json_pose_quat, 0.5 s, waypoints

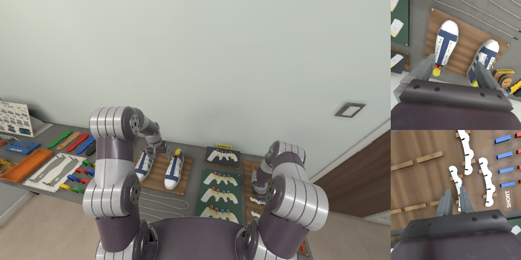R 314 -393 53, -7 -38 -92, -97 24 -2, 22. L 455 214 251, 0 0 -100, 0 100 0, 94. Base. Camera 25 1 884, 72 2 -69, 2 -100 0
{"right": {"position": [0.314, -0.393, 0.053], "rotation": [0.148, 0.604, -0.772, 0.128], "gripper": 0.022}, "left": {"position": [0.455, 0.214, 0.251], "rotation": [0.001, 0.000, -1.000, 0.000], "gripper": 0.094}, "base": [0.000, 0.000, 0.000]}

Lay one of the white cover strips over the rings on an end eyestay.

{"right": {"position": [0.302, -0.407, 0.041], "rotation": [0.160, 0.643, -0.735, 0.141]}, "left": {"rotation": [0.000, 0.000, -1.000, 0.000]}}
